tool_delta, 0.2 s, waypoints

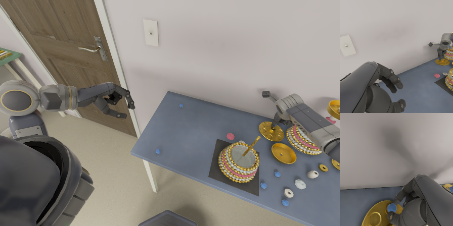R 525 604 440, 0 100 0, 87 0 49, 5, tips 15 32 124, 15 60 125, 7 44 71, -10 40 63, -21 39 57. L -134 346 305, 57 82 -4, -49 30 -82, 19, tips 15 -30 124, 24 -64 125, 6 -64 125, -10 -40 66, -21 -40 59. Base. Camera 629, 0 76 65, 100 0 0

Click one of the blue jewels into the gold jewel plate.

R500501496500500500495t502521493i503482493m500500498r500500498l501501498 L500500500500500500501i500500500r500500500l499500499 B500500500
